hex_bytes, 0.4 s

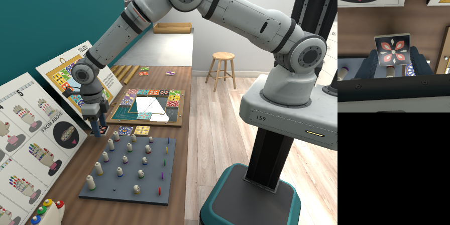R -265 446 613, 0 100 0, 4 0 100, 55. Base. Camera 502, -1 53 85, 100 3 0

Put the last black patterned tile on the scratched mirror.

51EB3C7F080780B846928800800800
